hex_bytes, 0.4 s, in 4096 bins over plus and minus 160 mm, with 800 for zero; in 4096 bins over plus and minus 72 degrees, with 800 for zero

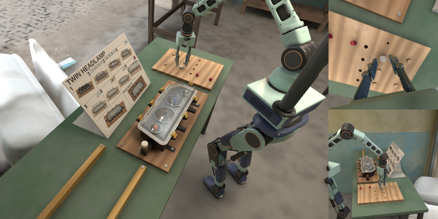R 153 719 1046, 0 100 1, -99 0 -12, 43. Base. Camera 765, 5 74 67, 100 -6 0

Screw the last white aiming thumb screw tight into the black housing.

80080089B800800800AFF800800800
